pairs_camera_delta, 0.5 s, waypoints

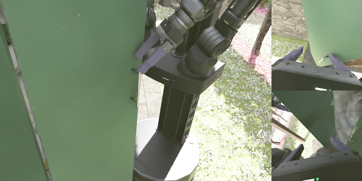R -119 -257 958, 19 97 -16, -98 19 1, 110. L 17 -93 685, -68 65 33, -6 -51 86, 110. Camera 1502, 6 -81 -58

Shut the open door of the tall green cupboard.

R: position x=+0 y=+0 z=+0 | L: position x=-95 y=-47 z=+55 rotation rx=-1.6 ry=+4.9 rz=+3.4 grip=+1
